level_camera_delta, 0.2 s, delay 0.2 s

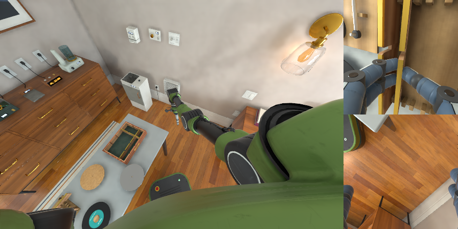R 30 864 537, 0 100 0, -32 0 95, 126, tips 0 -75 146, 12 74 147, -12 74 147. L -703 953 -186, 36 92 -17, -83 40 40, 0, tips 0 8 145, 12 -9 146, -12 -9 146. Base. Camera 1010, 0 84 54, 100 0 0

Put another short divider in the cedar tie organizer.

R500500500500500500500 L501469501500500500501t500479488i500517492m500516493 B500500500
